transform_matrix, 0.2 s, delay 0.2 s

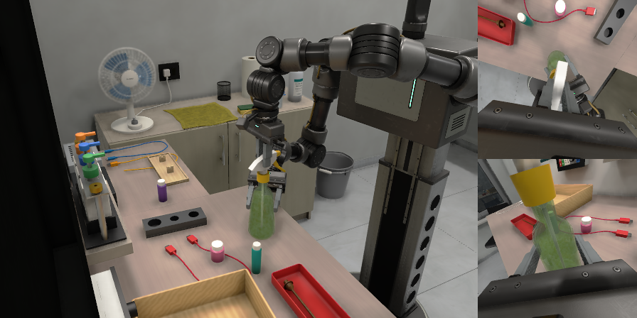R 525 -96 96, 74 60 -31, 63 -78 0, 67. L 523 -98 240, 0 0 -100, -10 -99 0, 17. Base. Camera 1196 639 752, -56 -70 -45, -78 62 0
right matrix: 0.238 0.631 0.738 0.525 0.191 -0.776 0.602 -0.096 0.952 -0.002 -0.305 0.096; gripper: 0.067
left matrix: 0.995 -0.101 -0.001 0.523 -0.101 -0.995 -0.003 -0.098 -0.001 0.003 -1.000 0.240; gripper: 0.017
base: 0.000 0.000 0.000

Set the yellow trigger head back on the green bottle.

right matrix: 0.237 0.635 0.736 0.525 0.192 -0.773 0.605 -0.096 0.952 -0.002 -0.305 0.096; gripper: 0.066
left matrix: 0.989 -0.150 -0.001 0.523 -0.150 -0.989 -0.003 -0.098 -0.001 0.003 -1.000 0.235; gripper: 0.012
